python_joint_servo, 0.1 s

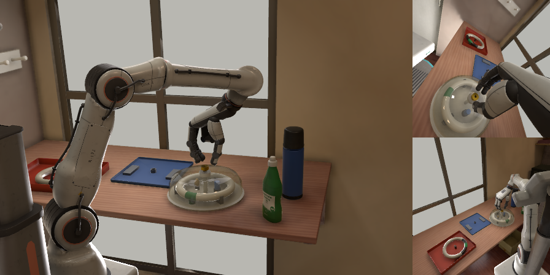R joints 33 16 85 -6 118 -155, 514 -163 897, -1 1 -100, 16 99 1, 32, tips 22 39 177, 34 93 178, 9 93 178, -14 57 94, -30 55 85. Torso joints 278. Base. Camera -749 -806 1433, 85 43 -31, 44 -90 -3
arm.servo_j([0.582, 0.282, 1.482, -0.107, 2.060, -2.711])
arm.gripper.move(0.032)
arm.move_thumb(0.022, 0.039, 0.177)
arm.move_index(0.034, 0.093, 0.178)
arm.move_middle(0.009, 0.093, 0.178)
arm.move_ring(-0.014, 0.057, 0.094)
arm.move_little(-0.030, 0.055, 0.085)
torso.move(0.278)
base.move(0.000, 0.000, 0.000)

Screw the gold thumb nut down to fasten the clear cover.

arm.servo_j([0.574, 0.270, 1.538, -0.079, 1.994, -2.694])
arm.gripper.move(0.033)
arm.move_thumb(0.022, 0.040, 0.176)
arm.move_middle(0.009, 0.094, 0.178)
arm.move_ring(-0.014, 0.057, 0.095)
